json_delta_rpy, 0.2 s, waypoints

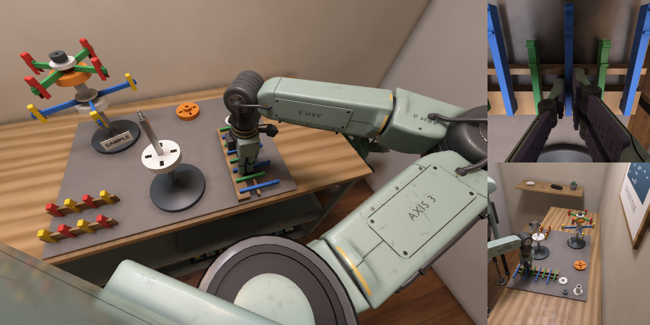R 552 133 53, 0 0 -100, -82 -58 0, 7. Base. Camera 226 24 538, 56 19 -81, 33 -95 0

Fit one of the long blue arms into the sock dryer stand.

{"arm": {"position": {"x": -0.9, "y": 1.8, "z": 27.7}, "rotation": {"roll": 0.0, "pitch": -0.1, "yaw": 0.0}, "grip": 0.00}, "base": {"forward": 0.2, "left": 0.1, "turn_left": 0.0}}
